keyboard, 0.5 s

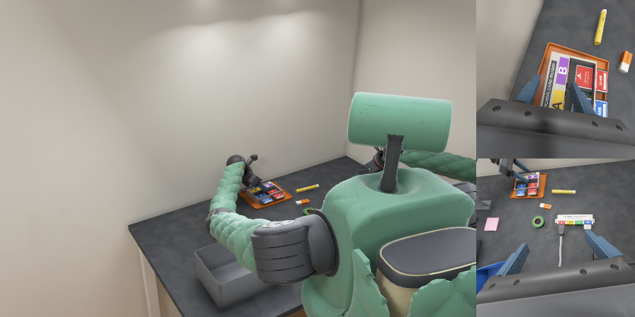R 478 923 1596, -45 77 46, 72 0 69, 110. L 89 1111 1835, 54 76 35, 54 0 -84, 58. Base. Camera 1150, -1 46 89, 100 2 0

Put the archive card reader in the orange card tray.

L> a9 r44 s14 z15
